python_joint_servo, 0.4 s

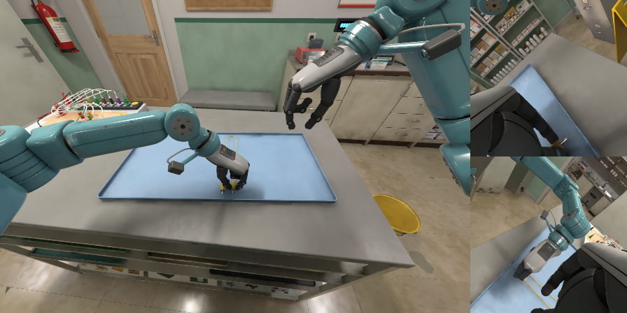R joints 98 34 -44 92 107 -101 -26, 494 -140 213, -2 -1 -100, 0 100 -1, 10, tips 15 29 124, 16 65 125, 6 44 74. L joints 100 30 -87 103 102 -57 -24, 468 4 26, 0 -1 -100, 5 100 -1, 0, tips 15 -35 124, 16 -57 125, 7 -44 65. Torso joints 192. Base. Head 0 43. Camera 202 0 390, 73 0 -68, 0 -100 0
right.servo_j([1.707, 0.593, -0.772, 1.597, 1.862, -1.766, -0.450])
right.gripper.move(0.010)
right.move_thumb(0.015, 0.029, 0.124)
right.move_index(0.016, 0.065, 0.125)
right.move_middle(0.006, 0.044, 0.074)
left.servo_j([1.743, 0.522, -1.517, 1.795, 1.773, -0.998, -0.417])
left.gripper.move(0.000)
left.move_thumb(0.015, -0.035, 0.124)
left.move_index(0.016, -0.057, 0.125)
left.move_middle(0.007, -0.044, 0.065)
torso.move(0.192)
base.move(0.000, 0.000, 0.000)
head.move(0.001, 0.751)

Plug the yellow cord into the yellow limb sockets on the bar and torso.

right.servo_j([1.714, 0.586, -0.774, 1.591, 1.860, -1.767, -0.448])
right.move_index(0.015, 0.065, 0.125)
left.servo_j([1.873, 0.540, -1.497, 1.860, 1.740, -1.007, -0.347])
left.move_thumb(0.016, -0.045, 0.121)
left.move_index(0.018, -0.046, 0.122)
left.move_middle(0.007, -0.044, 0.063)
torso.move(0.191)
head.move(0.003, 0.749)
